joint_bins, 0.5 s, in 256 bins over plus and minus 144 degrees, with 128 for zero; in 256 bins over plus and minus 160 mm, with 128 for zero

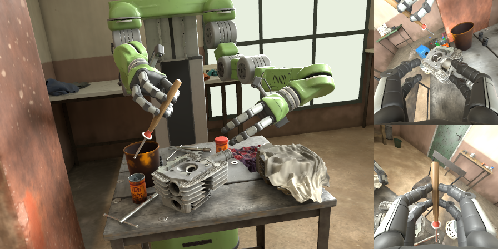R joints -5 -12 97 33 31 -60 64, 724 -88 262, 88 29 -38, 44 -79 43, 7, tips 19 -12 146, 18 11 146, -18 11 145, -18 -12 145. L joints 10 38 43 15 106 -116 15, 685 72 161, 12 -91 -40, -90 7 -42, 60, tips 19 38 147, 18 -38 147, -18 -38 146, -18 38 146. Torso joints 508. Base. Camera 1329 -97 398, -95 9 -29, 12 99 -9

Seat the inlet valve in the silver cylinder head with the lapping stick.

125 123 126 129 115 148 165 0 128 128 128 128 128 128 128 128 128 128 128 128 128 128 128 128 128 128 128 123 128 128 128 128 128 128 128 128 128 128 128 128 128 128 128 128
